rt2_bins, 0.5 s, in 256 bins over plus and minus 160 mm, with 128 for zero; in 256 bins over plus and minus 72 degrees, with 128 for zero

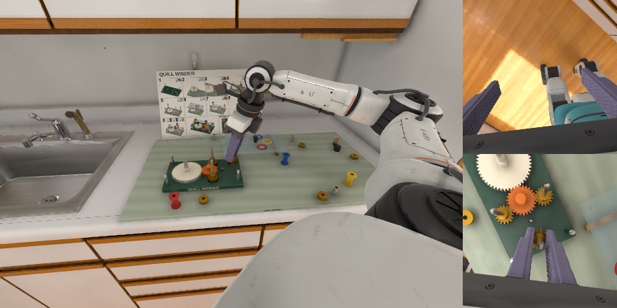R 434 -455 92, 28 6 -96, 19 -98 0, 18. L 319 192 244, 0 0 -100, 0 -100 0, 128. Base. Head -51 35. Camera 125 -69 443, 51 -64 -57, -78 -62 0

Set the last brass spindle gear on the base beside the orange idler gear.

0 145 144 119 128 128 140 255 128 128 128 128 128 128 0 128 128 128 128 128
